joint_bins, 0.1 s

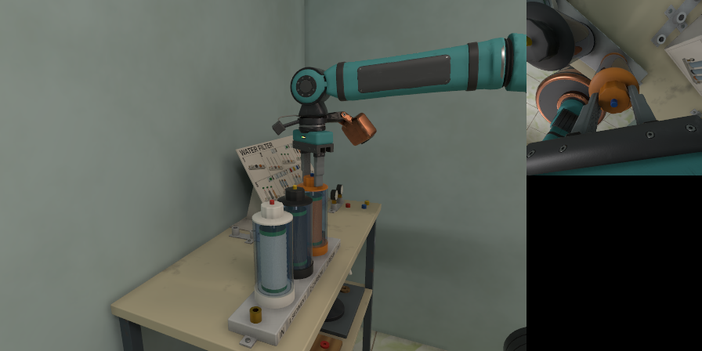R joints -15 -8 102 0 86 130, 558 133 217, 0 0 -100, 91 -41 0, 43. Camera 119 827 421, 64 -74 -23, -76 -65 -3

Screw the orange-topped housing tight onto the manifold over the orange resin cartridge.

128 128 128 128 128 153 76
